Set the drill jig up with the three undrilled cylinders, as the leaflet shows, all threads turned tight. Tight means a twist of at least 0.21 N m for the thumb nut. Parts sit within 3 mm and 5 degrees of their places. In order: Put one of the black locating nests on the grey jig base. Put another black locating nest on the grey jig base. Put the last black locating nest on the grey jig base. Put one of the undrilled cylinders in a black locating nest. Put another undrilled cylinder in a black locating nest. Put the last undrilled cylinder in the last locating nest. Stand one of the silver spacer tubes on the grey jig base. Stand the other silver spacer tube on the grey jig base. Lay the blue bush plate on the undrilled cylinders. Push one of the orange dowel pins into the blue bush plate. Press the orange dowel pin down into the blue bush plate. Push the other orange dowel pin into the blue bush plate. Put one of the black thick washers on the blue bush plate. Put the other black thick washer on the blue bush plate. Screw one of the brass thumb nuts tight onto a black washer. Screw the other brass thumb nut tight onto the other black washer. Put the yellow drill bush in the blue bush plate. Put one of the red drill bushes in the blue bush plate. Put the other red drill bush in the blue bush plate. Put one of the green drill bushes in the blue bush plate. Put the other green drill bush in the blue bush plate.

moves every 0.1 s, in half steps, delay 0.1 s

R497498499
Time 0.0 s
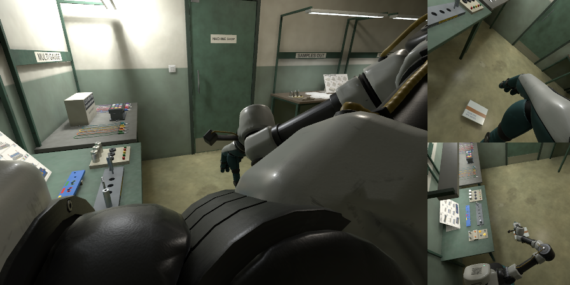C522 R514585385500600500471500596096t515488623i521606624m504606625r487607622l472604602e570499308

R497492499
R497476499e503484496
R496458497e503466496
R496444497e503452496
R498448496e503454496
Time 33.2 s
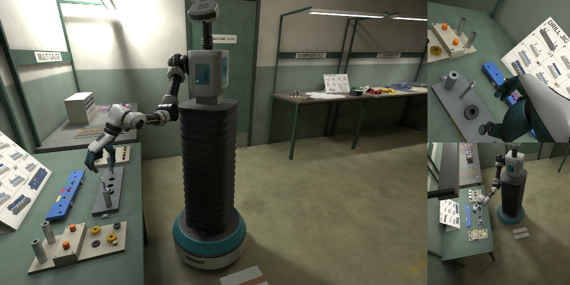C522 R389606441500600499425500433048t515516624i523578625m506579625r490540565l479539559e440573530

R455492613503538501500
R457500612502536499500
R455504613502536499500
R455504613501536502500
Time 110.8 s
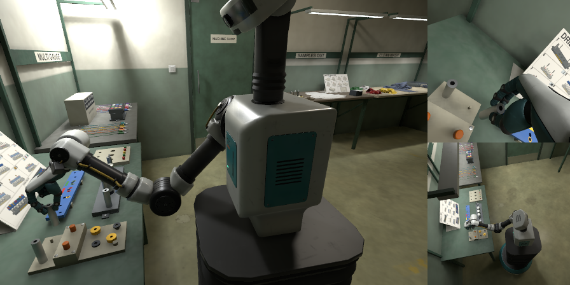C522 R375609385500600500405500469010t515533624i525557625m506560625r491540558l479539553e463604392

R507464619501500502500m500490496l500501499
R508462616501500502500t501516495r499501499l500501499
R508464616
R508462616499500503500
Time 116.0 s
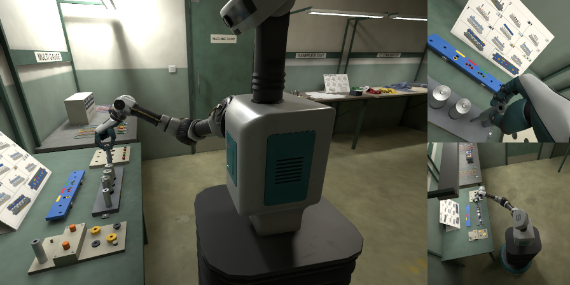C522 R378600475497600500405497469010t516533624i525556625m506559625r490543556l478542551e475578466

R504540500
R504544498
R504544498
R503544496
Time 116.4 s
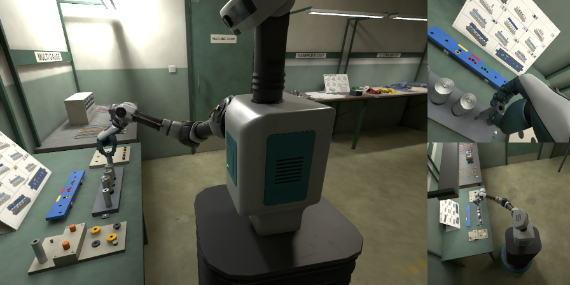C522 R379609476497600500405497469010t516533624i525556625m506559625r490543556l478542551e478580466

R503536496
R504528498
R504518498
R504514498
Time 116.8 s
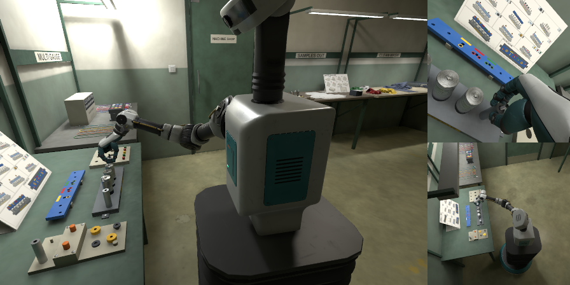C522 R379616476497600500405497469010t516533624i525556625m506559625r490543556l478542551e479583465

R503506496
hold
hold
Rt500512496i498494497m500492496
Rt500504499i499498499m500497499
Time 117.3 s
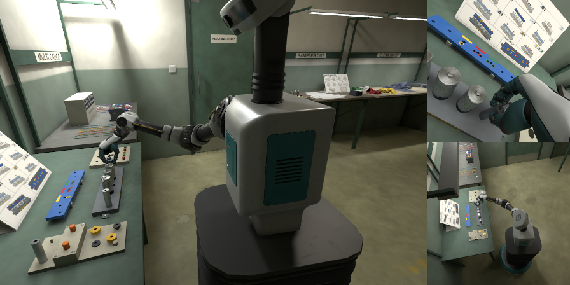C522 R379618476497600500405497469010t516533624i525556625m506559625r490543556l478542551e479584465

R504496498t500499500i500501500m500501500
Rt500497500i500503500m500503500
Rt500496500i500505500m500505500
Rt500489500i500515500m500512500r500498504l501498502
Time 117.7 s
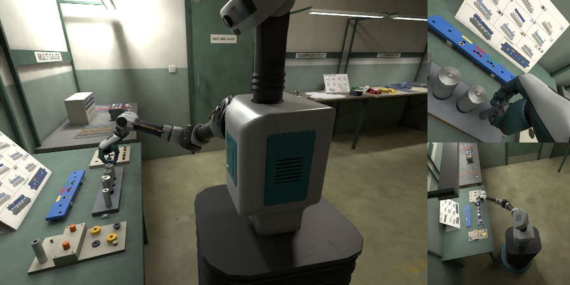C522 R379618476497600500405497469014t516531624i525558625m506562626r490543556l478542551e479584465

Rt500492500i500513500m500509500r500499503l500499503
Rt499496500i499507500r500498506l500498506
Rr500499504
Rr500500504l500500503
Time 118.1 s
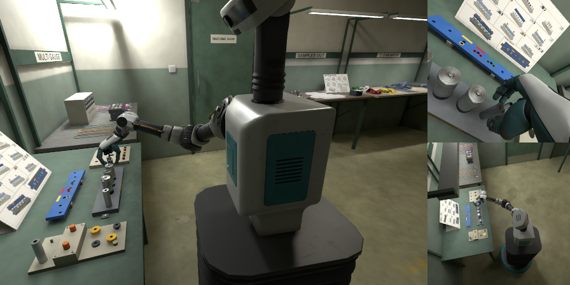C522 R379618476497600500405497469034t516522624i525571625m506572626r490542559l478540554e479584465

R501492497m500499500r500500502l501500502
R501474497r500500502
R503454492r500500502
R503446465500494500500r500500502l500500501
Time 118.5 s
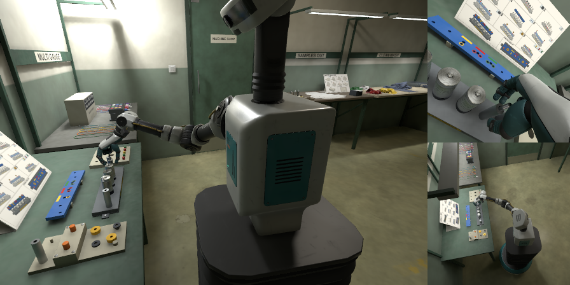C522 R379618476497600500405497469034t515522624i524571625m506571625r490541564l478539558e479584465

R505454433500488500500r500499501
R503470401500484500500
R504484382502482499500
R503494374501480497500
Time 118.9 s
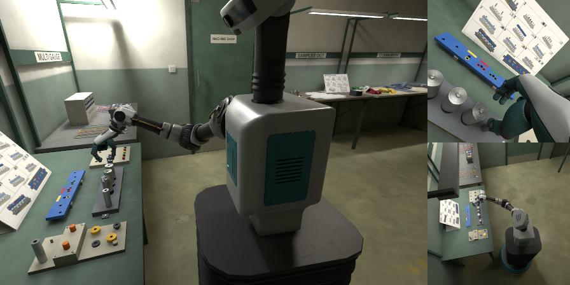C522 R379609465497600500407497463034t515522624i524571625m506571625r490540566l478539559e478584464

R503496374499480498500
R503494374499480498500
R504494376500482500500
R504494376500482500500
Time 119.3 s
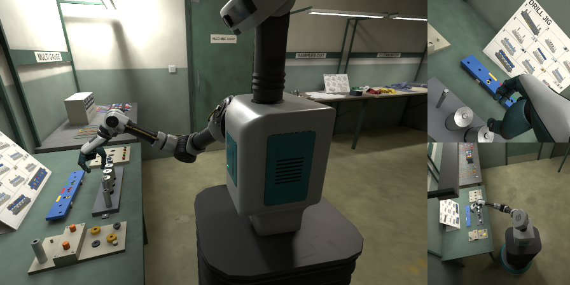C522 R379609443498600500412498452034t515522624i524571625m506571625r490540566l478539559e473593452

R504494376500480500500
R503494374502480499500
R502494377502480499500
R504494376499480498500
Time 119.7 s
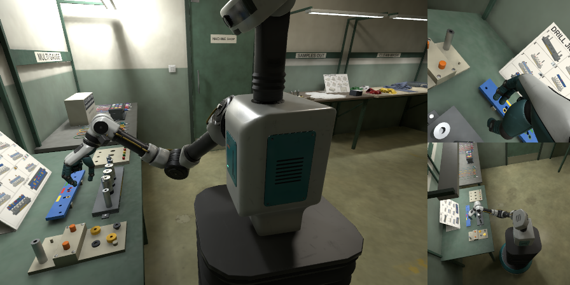C522 R379608416498600500420498440034t515522624i524571625m506571625r490540566l478539559e466601433

R504494376499480498500
R503496374500480500500
R503496374502480499500
R503494374502482499500
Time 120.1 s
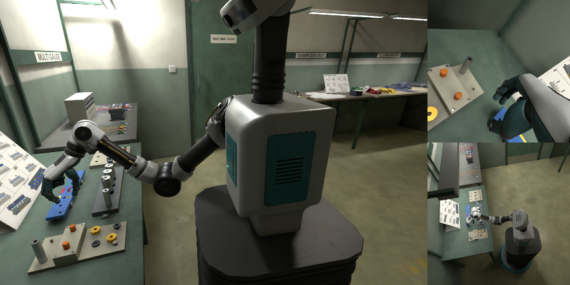C522 R379608392499600500429499430034t515522624i524571625m506571625r490540566l478539559e461603410

R504494376499482498500
R504498380500482500500
R504502394500482500500
R502516428500488500500
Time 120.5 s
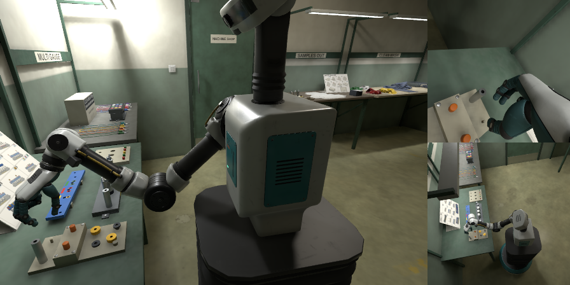C522 R380607370500600500437500422034t515522624i524571625m506571625r490540566l478539559e459600388

R502526463500494500500
R504524489
hold
hold
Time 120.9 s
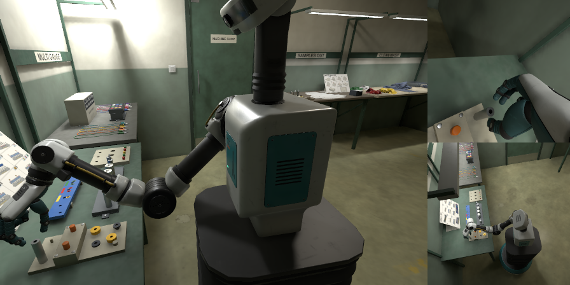C522 R380612358500600500443501418034t515522624i524571625m506571625r490540566l478539559e461599381

hold
hold
R501510497
R501524497
R501532497
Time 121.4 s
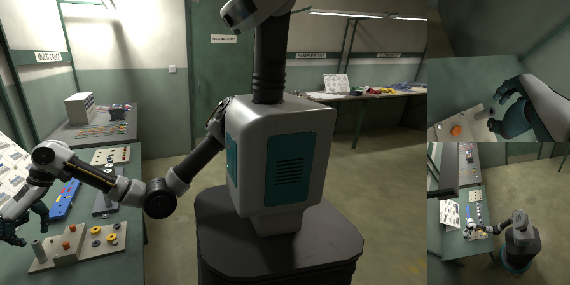C522 R380613357500600500443500418034t515522624i524571625m506571625r490540566l478539559e461600381

R502528499
R502520499
R502514499
R502508499
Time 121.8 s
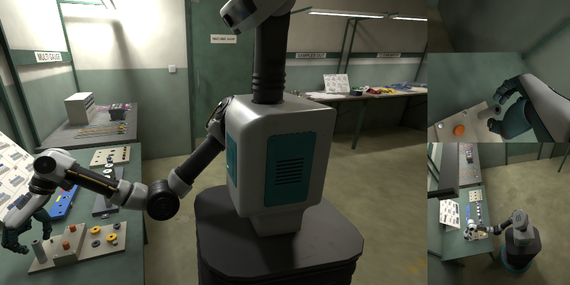C522 R380619357500600500443500418034t515522624i524571625m506571625r490540566l478539559e463601381

hold
R504498498
hold
hold
Rt500505500i500495500m500495500
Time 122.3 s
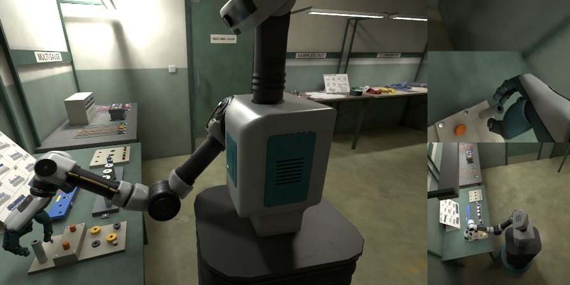C522 R380620357500600500443500418034t515522624i524571625m506571625r490540566l478539559e464602382

hold
Rt500505500i500495500m500494500
Rt500505500i500495500m500494500
Rt500504500i500495500m500494500
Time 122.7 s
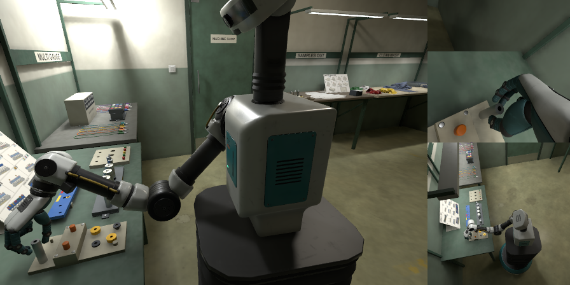C522 R380620357500600500443500418022t515528624i524566625m506565626r490540566l478539559e464602382

Rt500504500i500495500m500494500
Rt500505500i500495500m500494500
Rt500500499i500495500m500499500
Rt500500499i500495500m500500499
